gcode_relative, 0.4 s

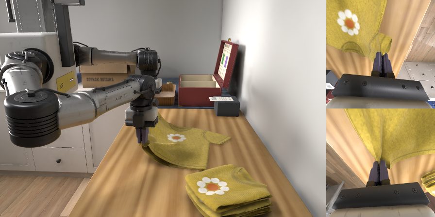R 429 -303 82, 0 0 -100, 98 -20 0, 4. L 443 -76 130, 0 0 -100, -98 21 0, 3. Base. Camera 496 -1065 427, 0 95 -31, 100 -1 -1

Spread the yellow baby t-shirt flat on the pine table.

T1 G91 G1 X9.0 Y-1.9 Z41.9 A0.0 B0.2 C1.1 S0.0
T2 G91 G1 X26.5 Y-5.4 Z55.4 A0.0 B0.1 C1.7 S0.0
